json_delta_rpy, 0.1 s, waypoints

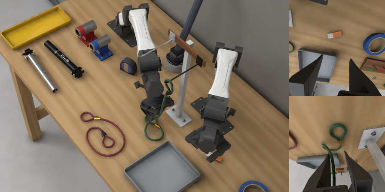R 284 193 62, 4 50 -86, -100 -2 -6, 42. L 232 466 139, 2 4 -100, -3 100 4, 75. Camera 1035 1000 1597, -40 -47 -79, -79 62 3

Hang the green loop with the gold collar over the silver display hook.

{"right": {"position": {"x": -5.0, "y": 5.2, "z": -4.5}}}
